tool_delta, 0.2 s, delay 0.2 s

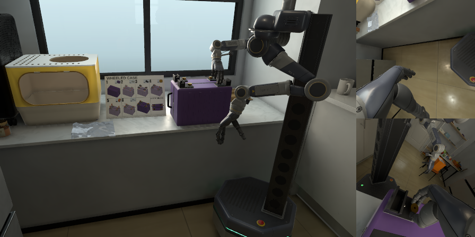R 279 430 1559, 0 100 1, 7 1 -100, 19, tips 14 31 124, 24 64 125, 5 65 124, -10 40 62, -21 40 57. L 283 579 1050, 25 86 -44, 80 -44 -41, 96, tips 15 12 123, 21 -106 124, 4 -106 125, -13 -107 122, -28 -104 102. Base. Camera 1392, 1 41 91, 100 -3 0

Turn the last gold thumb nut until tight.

R501501500500500567485t503520493i499492497m500491496r500500497l500500498 L500500500 B500500500
